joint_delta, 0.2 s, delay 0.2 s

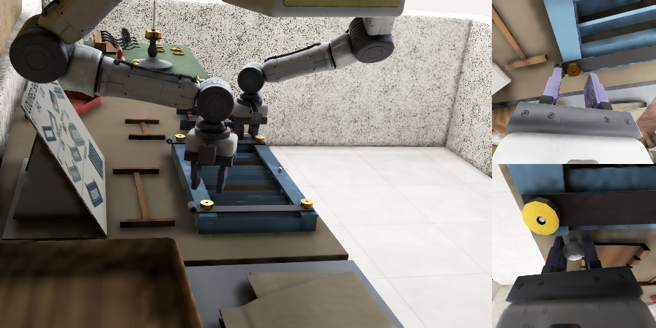R joints 37 31 -75 76 48 -66 58, 465 -196 831, 2 1 -100, 17 98 2, 28. L joints 39 34 -126 129 15 -82 -104, 89 136 900, 0 0 -100, -66 -75 0, 40. Torso joints 557. Base. Camera -954 760 1412, 77 -53 -36, -53 -84 9

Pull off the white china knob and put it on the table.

R495483496468501507491518 L501507496507492497501500 T498 B500500500
